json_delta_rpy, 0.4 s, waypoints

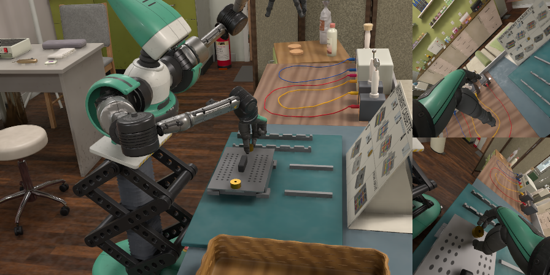R 444 -53 70, 0 -1 -100, -9 100 -1, 36, tips 15 21 124, 24 72 125, 6 72 125, -10 41 65, -21 39 60. L 480 280 410, 0 0 -100, -100 0 0, 96, tips 15 12 123, 21 -106 124, 4 -106 125, -13 -107 122, -28 -104 102. Base. Camera 893 -1366 765, -37 82 -43, 92 38 -8

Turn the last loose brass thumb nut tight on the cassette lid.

{"right": {"position": {"x": -0.5, "y": 1.6, "z": -0.7}, "rotation": {"roll": 0.2, "pitch": -0.2, "yaw": 52.6}, "thumb": {"thumb_x": 0.2, "thumb_y": -0.2, "thumb_z": 0.0}, "index": {"index_x": 0.0, "index_y": 0.1, "index_z": 0.0}, "middle": {"middle_x": 0.0, "middle_y": -0.3, "middle_z": 0.0}, "ring": {"ring_x": 0.0, "ring_y": -1.0, "ring_z": 0.6}, "little": {"little_x": 0.7, "little_y": -0.5, "little_z": 0.1}}, "left": {"position": {"x": 0.3, "y": 0.3, "z": -0.3}}, "base": {"forward": -0.1, "left": -0.1, "turn_left": 0.0}}
